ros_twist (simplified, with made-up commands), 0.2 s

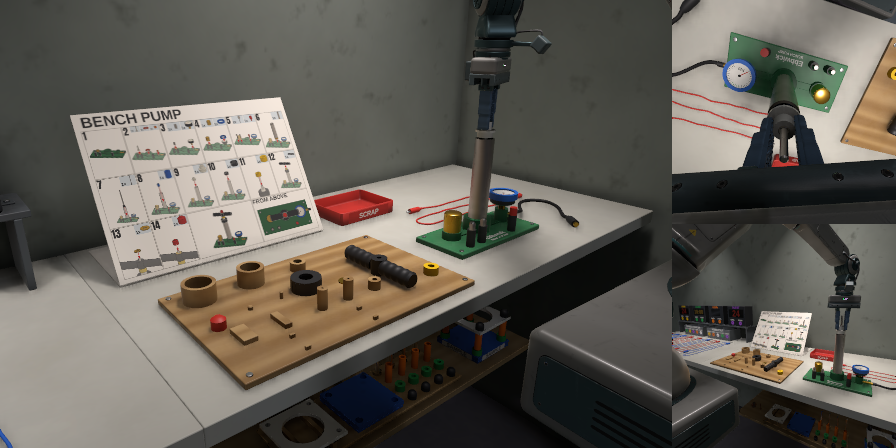R 602 -237 222, 0 0 -100, -40 92 0, 21. Base. Camera -61 591 386, 77 -54 -34, -58 -81 0

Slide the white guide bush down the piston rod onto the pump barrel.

twist: {linear: {x: 0.001, y: 0.000, z: -0.011}, angular: {x: 0.00, y: 0.00, z: -0.48}}
gripper: {position: 0.010}
cmd_vel: {linear: {x: 0.000, y: 0.000}, angular: {z: 0.00}}
